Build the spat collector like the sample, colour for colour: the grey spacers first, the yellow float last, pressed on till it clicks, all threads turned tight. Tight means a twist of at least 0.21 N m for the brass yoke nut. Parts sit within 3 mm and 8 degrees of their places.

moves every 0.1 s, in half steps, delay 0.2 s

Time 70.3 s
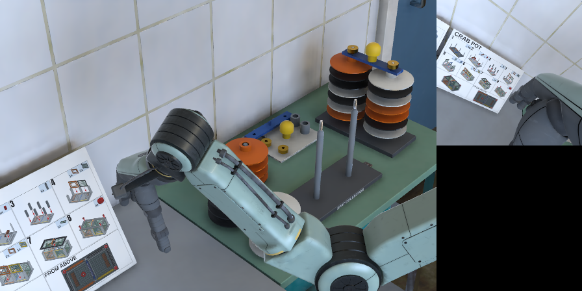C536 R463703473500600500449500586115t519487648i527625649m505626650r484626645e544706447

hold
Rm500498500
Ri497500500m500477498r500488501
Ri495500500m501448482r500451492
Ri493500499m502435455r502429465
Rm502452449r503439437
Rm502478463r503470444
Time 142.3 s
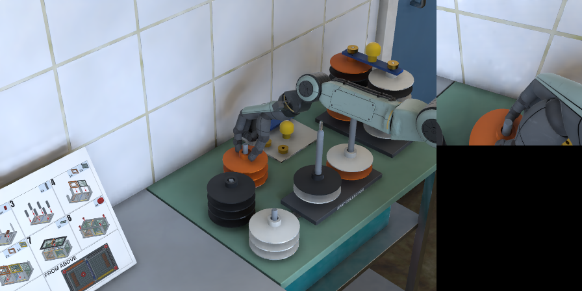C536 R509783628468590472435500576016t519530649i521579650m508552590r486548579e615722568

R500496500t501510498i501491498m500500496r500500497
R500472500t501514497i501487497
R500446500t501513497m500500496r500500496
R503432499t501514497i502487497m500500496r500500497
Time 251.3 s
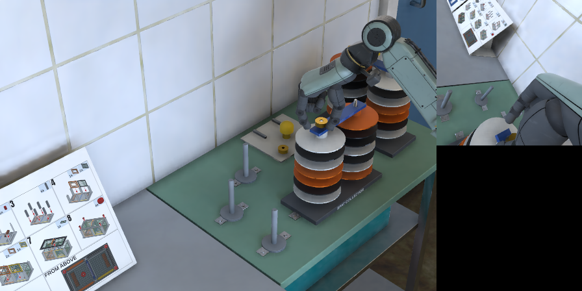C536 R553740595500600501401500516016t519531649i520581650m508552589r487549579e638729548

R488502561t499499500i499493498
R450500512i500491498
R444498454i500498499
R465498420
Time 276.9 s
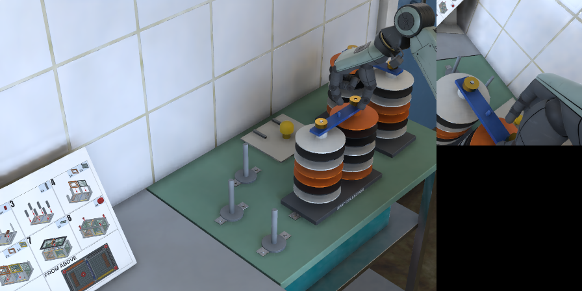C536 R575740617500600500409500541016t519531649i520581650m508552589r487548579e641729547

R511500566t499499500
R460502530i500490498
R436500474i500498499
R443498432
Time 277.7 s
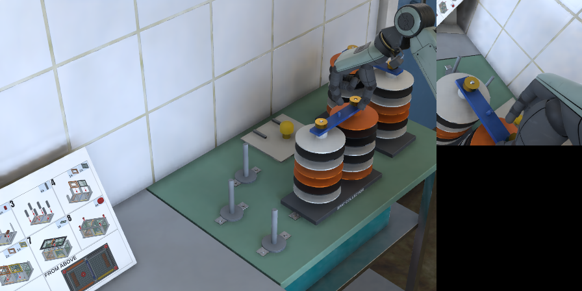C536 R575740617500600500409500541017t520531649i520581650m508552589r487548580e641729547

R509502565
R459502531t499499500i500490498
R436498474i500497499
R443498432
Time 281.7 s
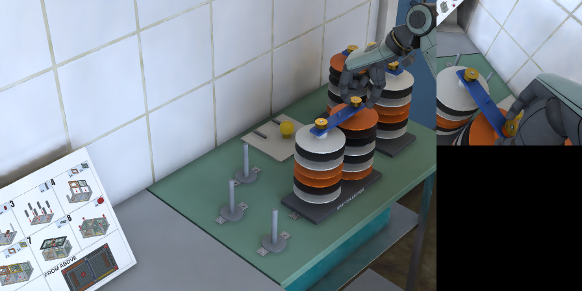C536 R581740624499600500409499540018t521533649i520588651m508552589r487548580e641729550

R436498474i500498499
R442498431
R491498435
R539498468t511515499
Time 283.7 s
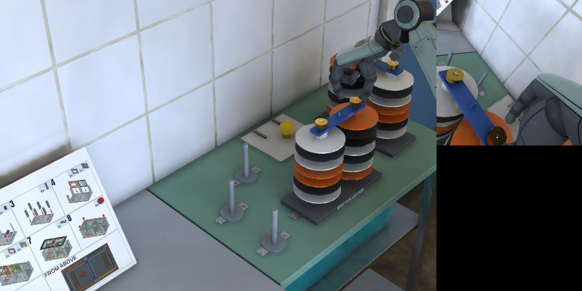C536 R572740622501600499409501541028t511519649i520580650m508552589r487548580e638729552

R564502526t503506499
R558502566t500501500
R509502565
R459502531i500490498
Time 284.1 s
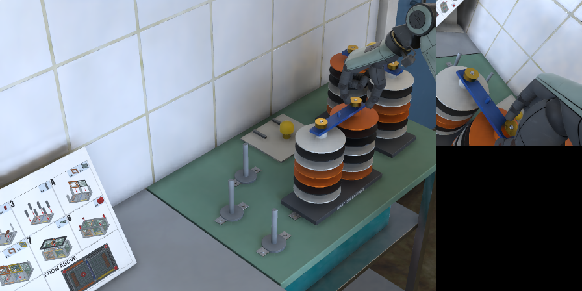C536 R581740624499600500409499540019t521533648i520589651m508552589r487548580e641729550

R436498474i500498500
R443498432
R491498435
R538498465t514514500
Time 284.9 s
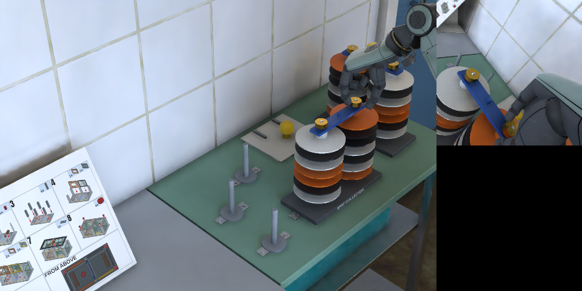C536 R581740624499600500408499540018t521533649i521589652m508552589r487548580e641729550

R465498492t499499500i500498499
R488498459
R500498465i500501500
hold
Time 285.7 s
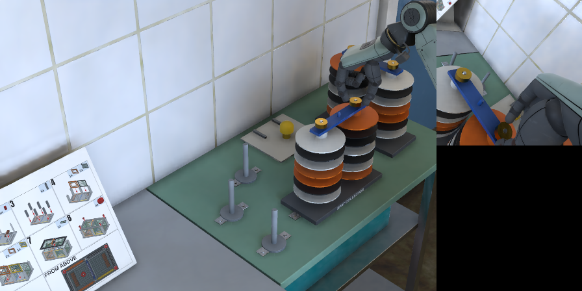C536 R576741623500600500409500541016t519531649i521580650m508552589r487548580e640729551

R509498524
R456500515
R432500477
R440500437
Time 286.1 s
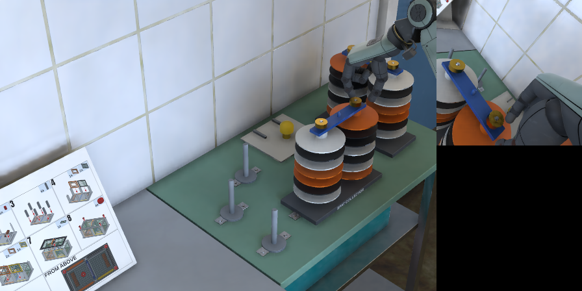C536 R578740628500600500409500541016t519531649i520581650m508552589r487548580e638728555

R491498435t507505500
R541500460t517514500
R561500519t507509499
R553502566t501502500
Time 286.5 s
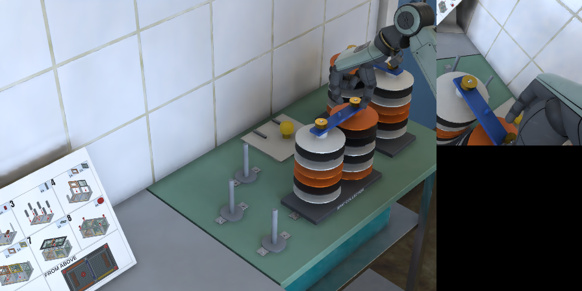C536 R576740618500600500409500541017t519530649i520581650m508552589r487548580e641729548

R511502570
R469502542498498499500t498499500i499489498
R468502494501468498500i500497500
R489502458503436499500
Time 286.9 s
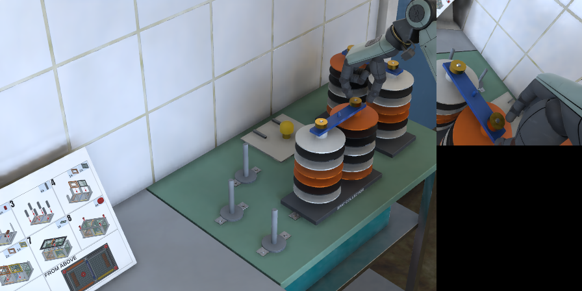C536 R578741629500600499408500539015t520532649i520581650m508552589r487548580e638728555

R499500464502424501500
R500500488499426502500
R501500506497454501500
hold
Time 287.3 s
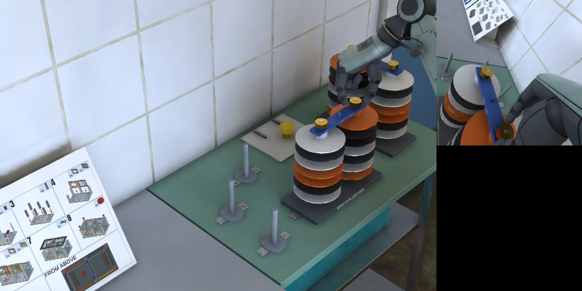C536 R576741622500600501401500488016t519531649i521581650m508552589r487548580e635727563

hold
R499498494500500500500
Rt500501500i500497500
Rt500505500i500494500
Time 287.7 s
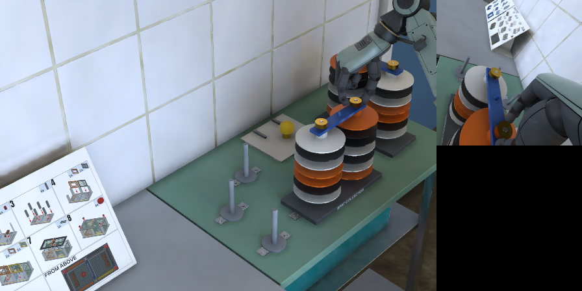C536 R576741623500600500402500481016t519532649i521581650m508552589r487548580e634726565

R501504503t500499500
Rt500499500i501494500
Rt500505499i501494498
Rt501514497i502487496m500500497r500500497
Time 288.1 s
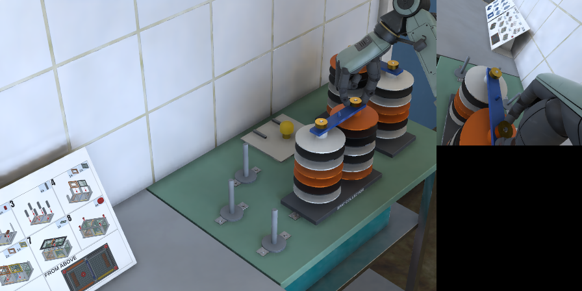C536 R576741623500600500402500481014t520532649i521577651m508552589r487548580e635726565

Rt502522494i503480493m500500496r500500496
Rt502522494i503479493
R500498500500504500500t502522494m500500496r500500496
R500498500500528500500i504478492m500500496
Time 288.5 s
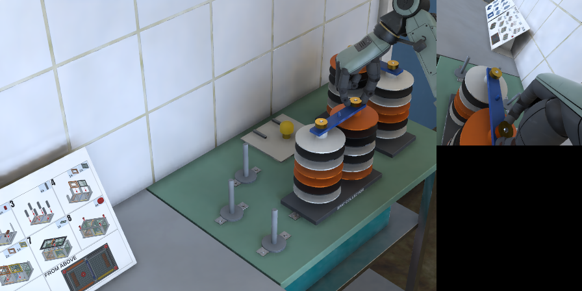C536 R576742623500600500402500482010t520534648i521575650m508552586r487548576e635726565

R500498500500556500500m500500496r500500497
R502498501500574500500m500500496r500500497
R502500501503582499500
R502500501503578499500t510521494i502480493m500500496r500501497
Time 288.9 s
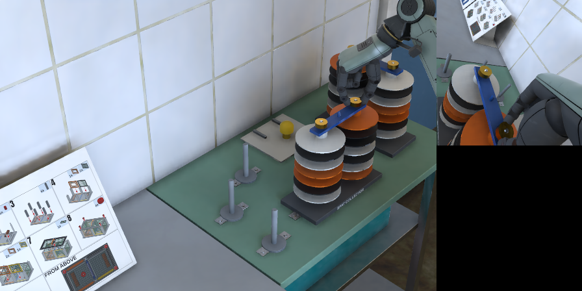C536 R576741623500600499402500519010t514535648i522574650m508552581r487548573e638728556

R503498502502572501500
R503498502500570500500t514522494m500501497r500501497
R503498502501566498500
R503498502503544499500t515522494m500501498r499501498
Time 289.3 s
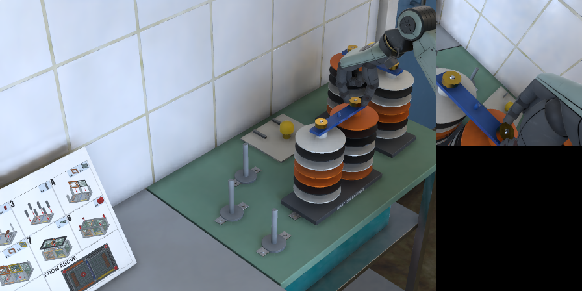C536 R576742623500600499427500569010t512535648i523574650m508553577r487549569e642729546

R501498498502518501500
R496500495500506500500i502482494r499502499
hold
hold
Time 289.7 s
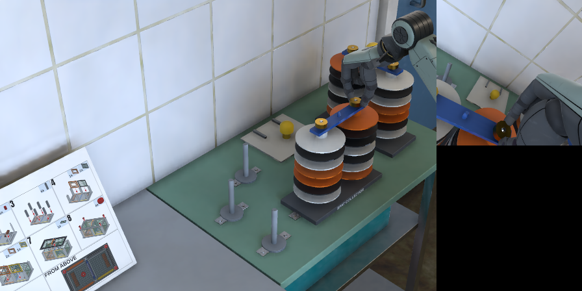C536 R577741624500600500444499583009t515535648i521573650m508554576r486551567e643729544

R494500494498494499500t510517495i502486495
R494500494498490499500t504507499i501494499
R494500494498490499500t500499500i500500499
R494500494500488500500i500501500
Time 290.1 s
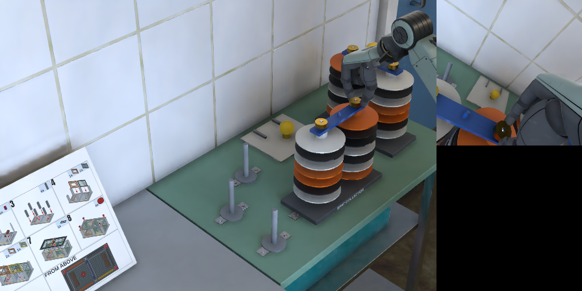C536 R577741624500600500441500581009t515535648i521574650m508554575r486552567e643729544

R494500494500478500500t501499500
R495500497498470499500t506505500i500498500m500499514r501497513
R498500499497480501500t507513498i502489497m500499511r501497510
R500500500499498502500t506519496i503483495m500500505r500499504
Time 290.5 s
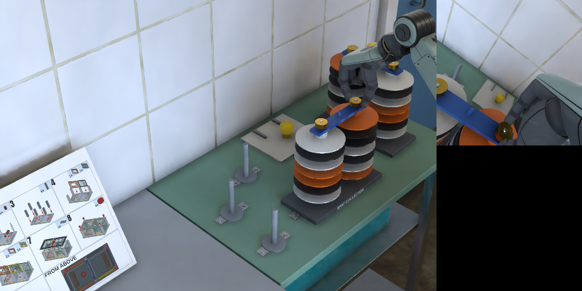C536 R576741623500600501429500571013t514533648i521577650m508553578r486551569e642729545

R498500499500528500500t504521494i503482494m500500496
R498500496500554500500t504522493i503480493m500500496
R498500496500566500500t505523493m500500496r500501497
R497500498500568500500t508522494i503480493m500500496r500501497
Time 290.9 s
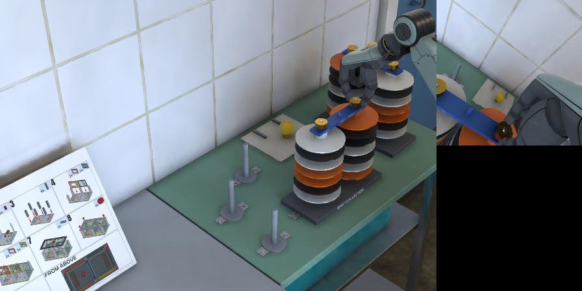C536 R577741623500600500444500583009t513535648i521574650m508552582r486550573e643729544

R498500499500568500500t511521494r500501497
R498500499500568500500t514521495m500500497r500501497
R497498498498562499500
R493498496498550499500t516520495m500501498r500501498
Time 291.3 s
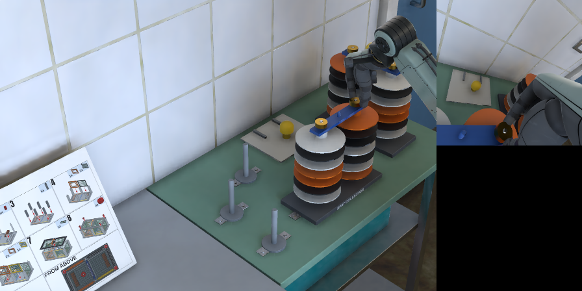C536 R577742624499600500492500600006t508537647i522573649m508552578r486551570e640729546

R489498498501530498500t516520495i503481494
hold
hold
hold
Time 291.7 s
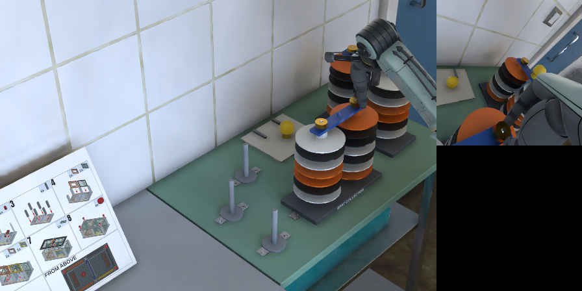C536 R578741623500600500516500599004t508539647i522571649m508553576r486552568e636729548

R487500499499492502500t514515496i502486495
R487500499499484502500t504505499i500495498
R487498499500482500500t500499500i501500500
R487498499500482500500i501500500
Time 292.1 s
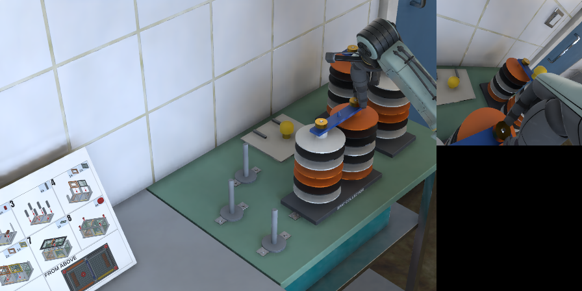C536 R578741623500600500510500599005t508539647i521572650m508553576r486552568e637729548

R489498498500486500500t501499500i501500500
R494496499499490502500t502500500i500499499
R498482499499494502500t503499500i500500499
R497470501500496500500t507495500i499504499m500499504r500499503
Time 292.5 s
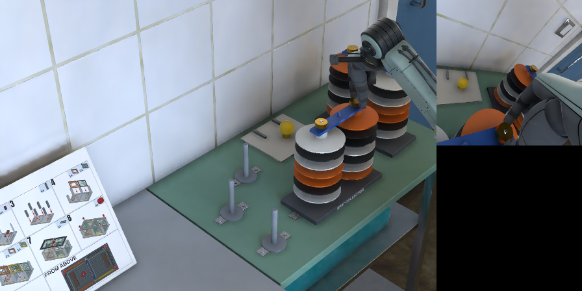C536 R577741623500600500500500600010t506536647i522576650m508553576r486552568e638729547

R493464507499490497500t510490501i498509499m500500507r500499506
R485466517499482497500t508488501i498512500m500500507r500499506
R473470528500474496500t506489501i499512500m500500507r500499506
R465478537500468496500t503492501i500508501m500500506r500498505
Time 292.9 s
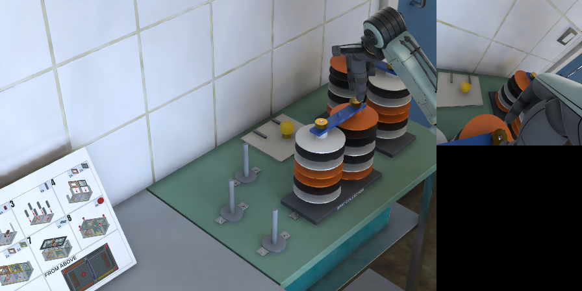C536 R575734625501600500491500600022t516527648i520584649m508553582r486551573e634728551

R463488541500466496500m500500505r500498505
R464500539503464495500
R465510537503464495500m499500502
R469518535502466497500
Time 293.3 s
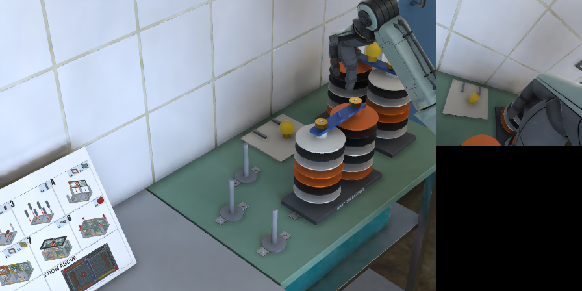C536 R567731634505600502466500594034t519519649i520592650m508553588r486548579e627727559

R473524533504466498500
R474526531505464496500
R474528526505464496500
R475530525504466498500
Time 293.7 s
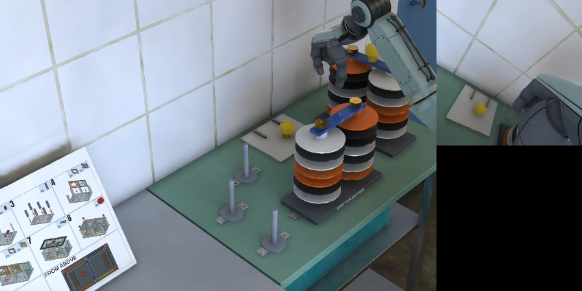C536 R561735641509599505442501581034t519519649i520592650m507553589r486548579e625725563

R477532526504466498500
R480534525504464498500
R480534525506464499500
R480534525507466497500i499500500
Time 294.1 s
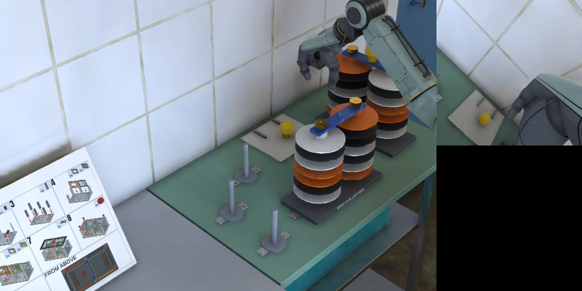C536 R555742647509599511422501562034t519519649i520592650m507553589r486548579e624724567

R481534523507466497500
R481536523506466499500
R481538523506466499500
R481536526507466500500
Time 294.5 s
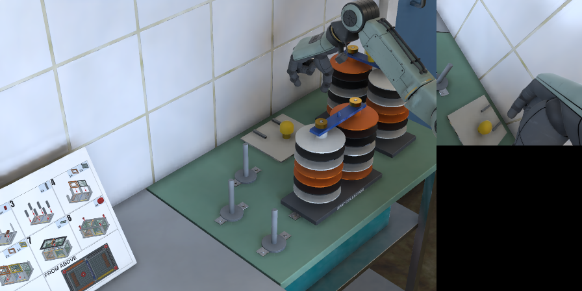C536 R551750653508598517408501539034t519519649i519593650m507553589r486548579e623723571

R480536528507464500500
R480538528507464500500
R479540530507466500500
R479544530506466501500
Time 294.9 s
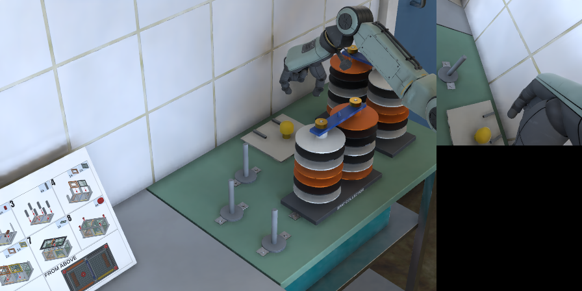C536 R546758660503597524401500512034t519519649i519593650m507553589r486548579e621720577

R479548530506466501500
R481554531509466501500
R484560526508466503500
R488566519508468503500
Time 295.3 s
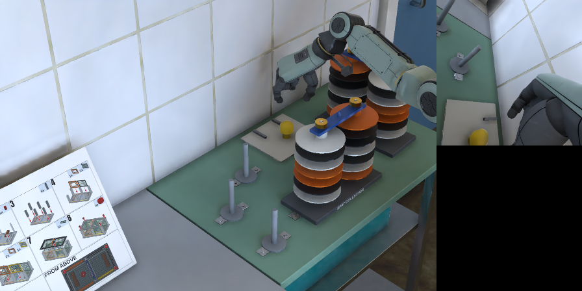C536 R541769667496596529401501486034t519519649i519593650m507553589r486548579e617716586

R494562513506474501500
R499552506503482502500
R500530500503490502500
hold
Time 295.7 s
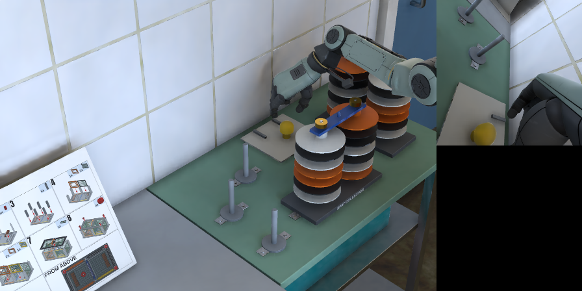C536 R539783670489594531406500466034t519519649i519593650m507553589r486548579e614710594

hold
hold
hold
hold
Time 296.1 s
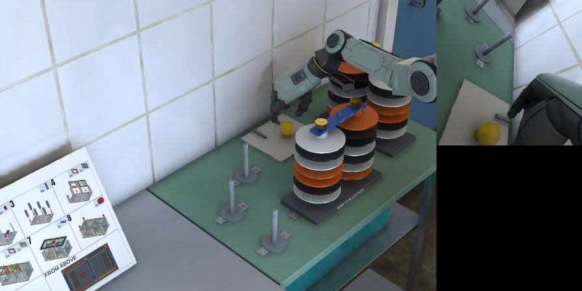C536 R539784670488594532406500465034t519519649i519593650m507553589r486548579e615710594

hold
hold
hold
R498518499
R498538499t501502500i500498500
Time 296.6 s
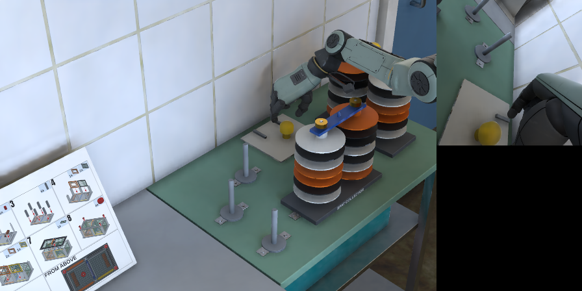C536 R539784670488594532406500465034t519519649i519593650m507553589r486548579e615710594

R500540500t501506500i500494500
R500532500
R500520500t500505500i500494500
R501510498t500504500i500494500
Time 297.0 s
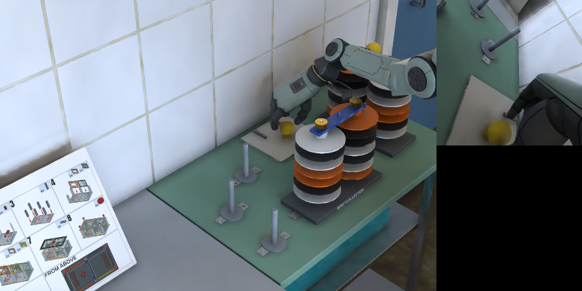C536 R539792670488594532406500465028t520524649i520589650m507553589r486548579e613708597

Rt499504500i500494500
R500500500t500504500i501494500
Rt500501500i500498500
Rt501509498i501489498m500500499r500500499
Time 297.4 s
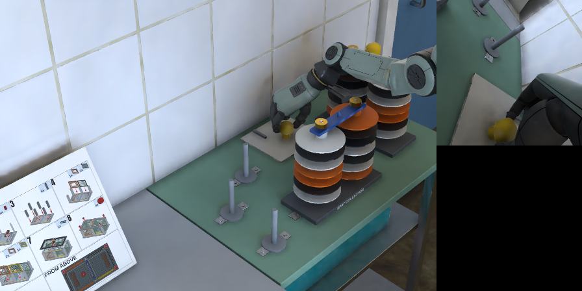C536 R539793670488594532406500465022t519527649i520584651m507553589r486548579e613708597

R500496500t502519495i503480494m501500496r500500496
R501472498t502526493i504474492
R502446497t502525493m500500496r500500496
R507434485t502526493i503474492m500500496r500500497
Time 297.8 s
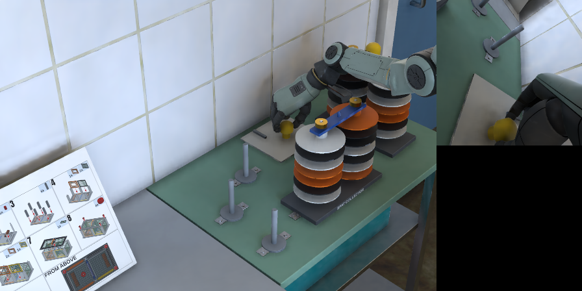C536 R539791670488594532406500465019t520528649i521581650m508553586r486548576e613709596

R510430476500498500500m500500496r500501497
R512430470m500500496r500501497
R516432463m500500496r500501497
R520434453
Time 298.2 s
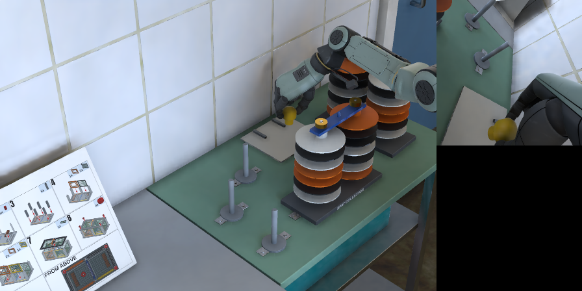C536 R541775665487594532407500464019t520529649i520581650m508553582r486549572e618715588

R521432443m500500497r500501497
R524430435498498499500m500501497r500501497
R525430429
R529430426
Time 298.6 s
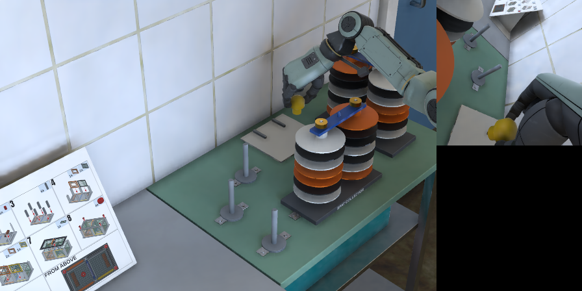C536 R546760653487594533407500463019t520529649i520581650m508553577r486550569e623721578

R531434423
R532436421
R533440420
R537442417498502499500
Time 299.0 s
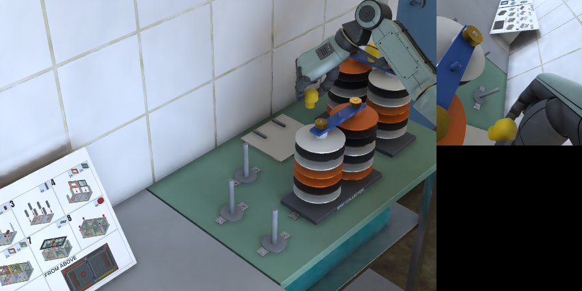C536 R553744636487594533407500463020t520529649i520581650m508554576r486551568e629725567

R540450417
R539456418
R532470433
R523488455
